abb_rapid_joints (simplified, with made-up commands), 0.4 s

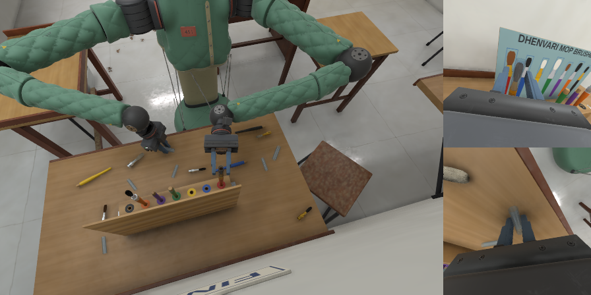R joints 100 67 -110 132 84 -63 3, 586 -253 14, 13 24 -96, -89 47 0, 18. L joints 90 30 -100 119 -9 -75 100, 805 -68 187, 97 -26 1, -26 -97 0, 34. Torso joints 534. Base. Camera 1032 -122 807, -44 11 -89, 25 97 0
T_ROB_R: MoveAbsJ [100.3,67.5,-110.2,132.5,84.5,-63.4,2.8], v10, fine, tool0;
T_ROB_R: g_MoveTo 17.7;
T_ROB_L: MoveAbsJ [89.6,29.9,-100.5,119.2,-8.9,-75.4,99.6], v10, fine, tool0;
T_ROB_L: g_MoveTo 33.5;
Set_torso [534.5];
Set_base [0.0,0.0,0.0];

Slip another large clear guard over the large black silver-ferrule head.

T_ROB_R: MoveAbsJ [101.3,67.3,-109.6,132.9,84.2,-65.0,2.4], v30, fine, tool0;
T_ROB_R: g_MoveTo 15.5;
T_ROB_L: MoveAbsJ [89.4,30.3,-100.5,120.8,-8.6,-76.4,98.7], v30, fine, tool0;
